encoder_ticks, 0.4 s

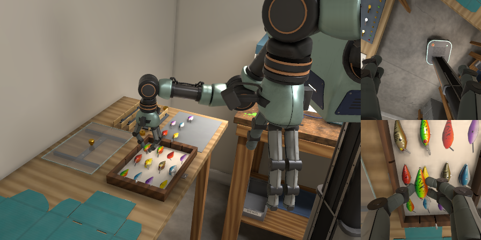R joints 12 16 84 17 -97 -155, 482 -343 79, 0 1 -100, -89 45 0, 16, tips 0 -17 145, 12 15 146, -12 17 147. L joints 12 117 140 -63 78 -46, 314 326 461, 0 0 -100, 0 -100 0, 126, tips 0 75 145, 12 -74 147, -12 -74 147. Torso joints 934. Base. Camera 504 750 763, -11 -88 -46, -99 9 7
2186,2235,3007,2237,949,290,16,0,-17,145,12,15,146,-12,17,147,2179,3379,3639,1327,2935,1526,126,0,75,145,12,-74,147,-12,-74,147,934,0,0,2048

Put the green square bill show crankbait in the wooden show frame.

2313,2098,2813,2099,1017,281,1,0,-4,140,12,7,143,-12,5,143,2181,3381,3641,1330,2933,1527,126,0,75,145,12,-74,147,-12,-74,147,934,0,0,2048
